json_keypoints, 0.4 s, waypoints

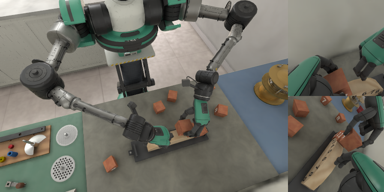R 535 -13 149, 16 -14 -98, 0 99 -14, 77, tips 15 1 125, 23 93 125, 7 93 125, -10 40 66, -21 39 59. L 521 117 184, 8 -47 -88, -100 0 -9, 44, tips 14 -15 124, 24 -74 125, 6 -74 126, -10 -42 56, -22 -42 51. Base. Camera 651 -95 759, -49 13 -86, 28 96 -1
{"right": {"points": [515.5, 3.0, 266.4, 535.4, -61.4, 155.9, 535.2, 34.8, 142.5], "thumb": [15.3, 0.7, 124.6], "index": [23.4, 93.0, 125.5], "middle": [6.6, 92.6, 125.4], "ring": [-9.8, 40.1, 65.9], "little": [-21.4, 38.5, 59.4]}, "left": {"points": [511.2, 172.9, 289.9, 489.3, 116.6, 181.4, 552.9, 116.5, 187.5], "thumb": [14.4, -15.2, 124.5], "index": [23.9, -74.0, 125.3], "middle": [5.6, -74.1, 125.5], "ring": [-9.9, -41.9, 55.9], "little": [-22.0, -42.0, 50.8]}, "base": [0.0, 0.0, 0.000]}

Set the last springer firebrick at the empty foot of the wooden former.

{"right": {"points": [515.1, -27.9, 260.4, 551.6, -93.9, 155.3, 522.5, -4.0, 133.5], "thumb": [15.3, 0.1, 124.5], "middle": [6.6, 93.3, 125.3], "little": [-20.9, 38.8, 58.7]}, "left": {"points": [512.8, 174.3, 286.8, 499.5, 116.9, 179.4, 548.5, 118.0, 184.0], "thumb": [18.1, -52.7, 113.3], "index": [21.6, -54.8, 120.8], "middle": [5.2, -55.1, 119.1], "ring": [-10.3, -41.8, 56.5], "little": [-21.6, -42.0, 50.7]}, "base": [0.0, 0.1, 0.000]}
